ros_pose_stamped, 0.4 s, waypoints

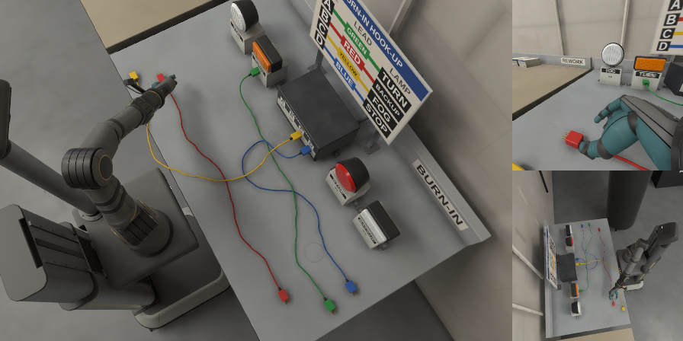R 317 409 57, 0 69 -73, 100 0 0, 24, tips 13 14 105, 13 65 106, 5 37 63. Base. Camera 241 -357 1255, 15 28 -95, 87 -49 0
pose: {position: {x: 0.3167, y: 0.4090, z: 0.0567}, orientation: {x: -0.658, y: -0.656, z: -0.261, w: 0.262}}
gripper: {position: 0.0238}
thumb: {thumb_x: 0.0131, thumb_y: 0.0143, thumb_z: 0.1048}
index: {index_x: 0.0128, index_y: 0.0645, index_z: 0.1055}
middle: {middle_x: 0.0051, middle_y: 0.0368, middle_z: 0.0626}
base: {forward: 0.0000, left: 0.0000, turn_left: 0.000}

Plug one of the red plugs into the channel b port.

pose: {position: {x: 0.3203, y: 0.4456, z: 0.0124}, orientation: {x: -0.653, y: -0.658, z: -0.264, w: 0.265}}
gripper: {position: 0.0194}
thumb: {thumb_x: 0.0131, thumb_y: 0.0166, thumb_z: 0.1048}
index: {index_x: 0.0128, index_y: 0.0618, index_z: 0.1055}
middle: {middle_x: 0.0051, middle_y: 0.0368, middle_z: 0.0627}
base: {forward: 0.0000, left: -0.0002, turn_left: 0.000}
